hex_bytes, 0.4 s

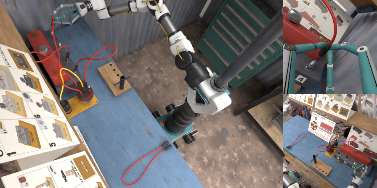R -380 977 855, -83 2 -56, -55 -13 82, 9, tips 0 -18 198, 6 4 197, -6 5 197. Camera 1218, 12 91 39, 99 -13 0

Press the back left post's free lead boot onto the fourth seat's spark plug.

76B7F982C8207FF8E0EAE800800800800800800800800800
